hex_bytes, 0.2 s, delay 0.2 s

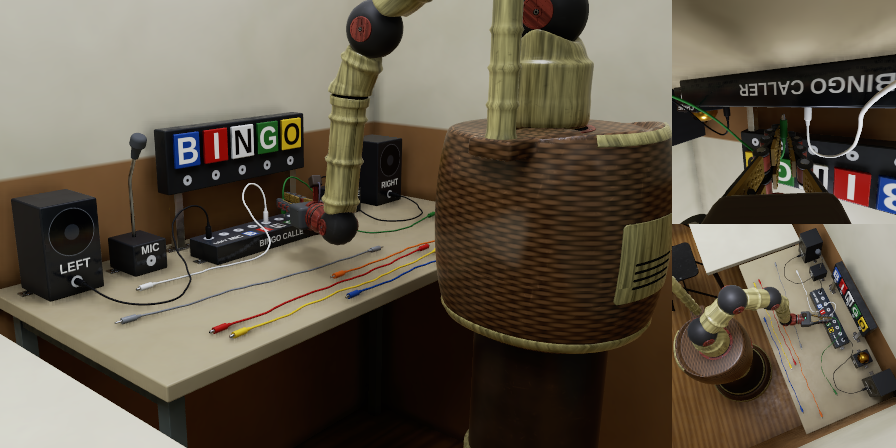R -124 430 1739, -47 3 88, -88 1 -47, 10. Base. Camera 1308, 0 27 96, 100 0 0

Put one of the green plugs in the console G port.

80F80385E800800800FFA800800800
